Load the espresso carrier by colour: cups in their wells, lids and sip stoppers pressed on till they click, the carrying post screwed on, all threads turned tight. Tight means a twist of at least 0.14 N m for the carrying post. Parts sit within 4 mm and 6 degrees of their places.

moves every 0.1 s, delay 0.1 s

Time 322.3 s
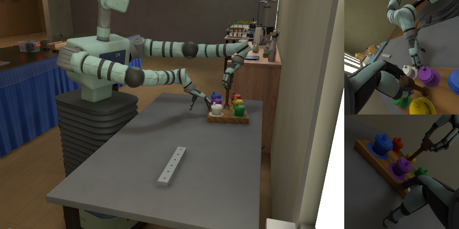C521 R534634627503600499600497491081t513490603i518589604m504589605e454580579 L571604635499600500563501577030t516482605i520439606m505440606e522565677

R498505499 L498499501500468500500t498507500i500494500m500494500
L499499501500458500500t498506499
L499499500500453500500i500497500
L499499500499451500500t499501500
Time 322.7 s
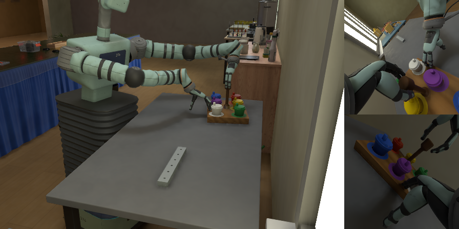C521 R534634627503600499600497491081t513490603i518589604m503590605e454580579 L570604635500600501506499600042t514489604i520434606m505434606e520572704

L499499500499451500500t499499500
L500500499499452500500
L500500499499452500500
L499499499500452500500
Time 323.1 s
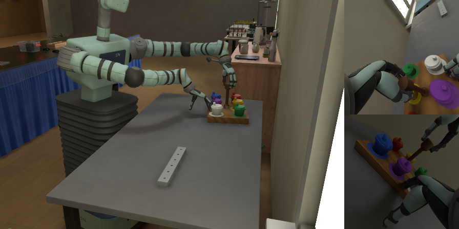C521 R534634627503600499600497491081t513490603i518589604m503590605e454580579 L570604635500600500445500583042t513488604i520434606m505433606e518569714

L500499500500452500500
L500499499499451500500
L500499499500456500500
L501498500500464500500
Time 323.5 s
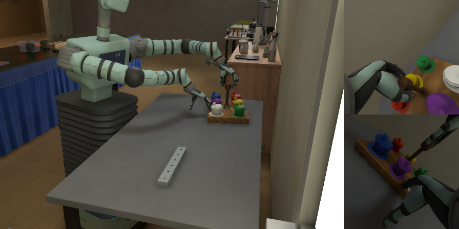C521 R534634627503600499600497491081t513490603i518589604m504590605e454580579 L570604635500600499403500525042t513488604i520434606m505433606e519565712

L501498500500477499500
L500499499501491500500
hold
L499499500500500500500
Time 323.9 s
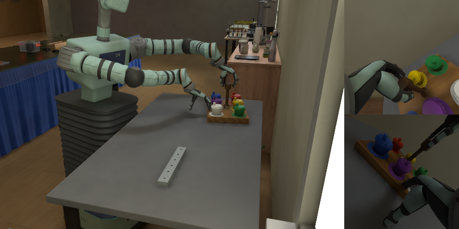C521 R534634627503600499600497491081t513490603i518589604m504590605e455580579 L570604635500600500400500498042t513488604i520434606m505433606e521564705

hold
Li500501499m500501499
Lt500494500i500507499m500507499
L500499499500501500500t500488500i500512500m500512500
L500499499500502500500t500488500i500511500m500511500
